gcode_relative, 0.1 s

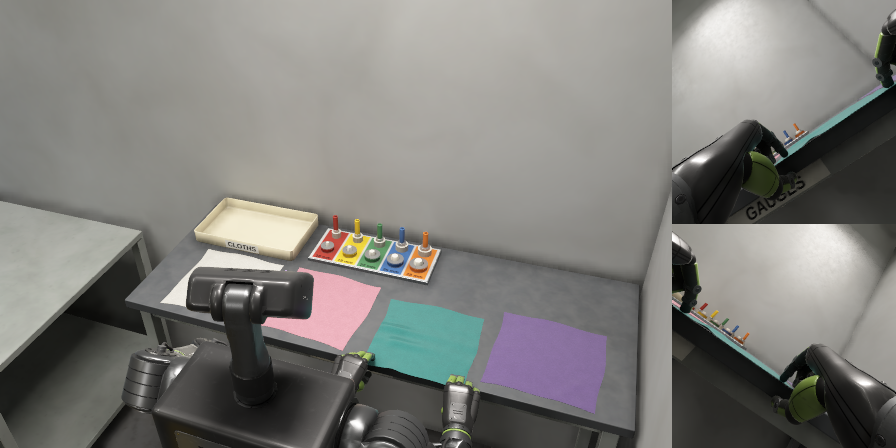R 455 -241 -6, 84 11 -54, 53 8 84, 13, tips 15 28 124, 15 66 125, 6 44 74, -10 40 66, -21 39 60. L 457 -36 -6, 82 -10 -56, -56 6 -83, 13, tips 15 -28 124, 15 -68 126, 6 -44 75, -10 -40 66, -22 -39 59. Base. Camera -571 -404 1172, 76 32 -57, 36 -93 -5

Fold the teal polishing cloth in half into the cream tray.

T1 G91 G1 X0.0 Y0.0 Z0.0 A0.0 B0.0 C0.0 S9.5
T2 G91 G1 X-0.2 Y-0.3 Z-0.5 A0.1 B-0.4 C0.0 S10.3
T2 M100 (index) -0.6 0.9 -0.4
